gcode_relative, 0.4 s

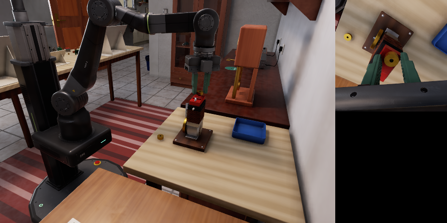R 636 121 192, 1 0 -100, 73 68 0, 31. Base. Camera 871 -540 448, -43 78 -45, 87 49 2

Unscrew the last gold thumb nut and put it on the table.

G91 G1 X0.3 Y0.0 Z-0.2 A0.3 B0.3 C-45.0 S30.7
